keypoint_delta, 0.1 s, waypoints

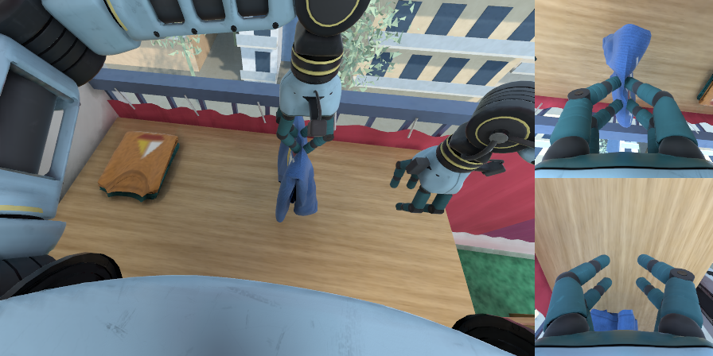R 297 415 196, 0 100 0, -5 0 -100, 35, tips 18 -26 131, 19 26 131, -19 26 131, -19 -26 131. L 59 300 253, 1 100 0, -100 1 2, 0, tips 18 6 131, 19 -10 131, -19 -8 130, -19 9 132. Base. Head 8 60. Camera 561, 0 87 50, 100 0 0

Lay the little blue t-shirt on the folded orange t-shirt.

R501500500499500504500500495t500499500i500500500m500502500r500500500 L473498496504500499495500501t500473483i500537473m500534475r500462471 B500500500 E502499
